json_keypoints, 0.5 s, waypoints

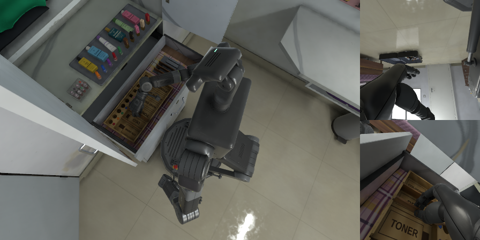R 422 -12 612, -3 13 -99, 26 96 12, 0, tips 15 40 125, 24 55 126, 6 56 125, -10 43 56, -22 41 51. L -105 311 546, -92 -21 34, 40 -45 80, 96, tips 15 12 123, 21 -106 124, 4 -106 125, -13 -107 122, -28 -104 102. Base. Camera 117 309 1815, 4 -30 -95, -94 -34 7
{"right": {"points": [424.8, -27.3, 731.3, 418.9, -21.4, 611.2, 424.2, -1.8, 613.6], "thumb": [14.8, 40.0, 125.0], "index": [24.3, 54.7, 125.7], "middle": [6.4, 56.1, 125.2], "ring": [-10.0, 43.2, 55.7], "little": [-22.0, 41.4, 51.2]}, "left": {"points": [4.8, 336.3, 505.0, -81.9, 284.3, 591.8, -128.4, 337.0, 499.5], "thumb": [15.1, 12.0, 123.1], "index": [21.1, -105.7, 124.2], "middle": [4.0, -106.2, 125.3], "ring": [-12.5, -106.9, 121.6], "little": [-28.1, -104.4, 102.2]}, "base": [0.0, 0.0, 0.000]}

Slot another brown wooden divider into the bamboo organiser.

{"right": {"points": [424.6, -16.3, 726.6, 418.6, -18.5, 606.3, 423.6, 0.8, 607.4], "thumb": [17.4, 53.1, 120.7], "index": [22.5, 47.5, 123.1], "middle": [5.9, 50.1, 122.5], "ring": [-10.3, 42.6, 55.7], "little": [-21.4, 40.9, 51.6]}, "left": {"points": [4.8, 336.2, 505.1, -82.0, 284.1, 591.9, -128.4, 336.9, 499.6]}}
